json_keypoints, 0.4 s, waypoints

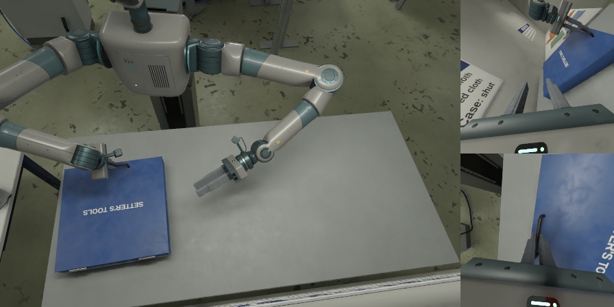R 428 -138 984, -31 -8 -95, 92 22 -32, 10. L 545 238 1114, 54 -82 -19, -66 -27 -70, 49. Base. Camera 874 332 2045, -45 1 -89, -6 100 4
{"right": {"points": [465.0, -129.0, 1097.4, 414.0, -141.4, 988.4, 441.4, -134.8, 978.9]}, "left": {"points": [480.5, 336.1, 1136.6, 522.2, 228.2, 1089.2, 567.9, 246.9, 1137.9]}, "base": [0.0, 0.0, 0.000]}

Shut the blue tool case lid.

{"right": {"points": [463.9, -130.4, 1088.9, 413.5, -143.0, 980.0, 437.9, -137.2, 971.2]}, "left": {"points": [480.1, 336.0, 1137.0, 521.8, 228.2, 1089.7, 567.5, 246.8, 1138.4]}, "base": [0.1, -0.2, 0.000]}
